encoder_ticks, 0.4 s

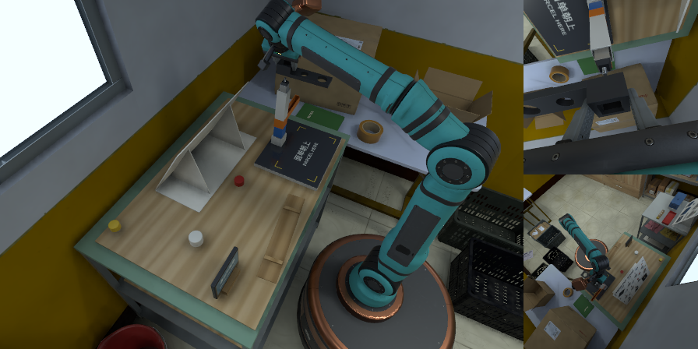R joints 15 -2 84 -31 88 73, 606 -262 383, 1 -53 -85, 100 1 0, 48. Base. Camera 297 618 959, 25 -58 -78, -90 -43 4
2216,2022,3009,1698,3053,2878,48,0,0,2048

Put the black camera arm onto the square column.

2217,2022,3022,1701,3051,2894,38,0,0,2048
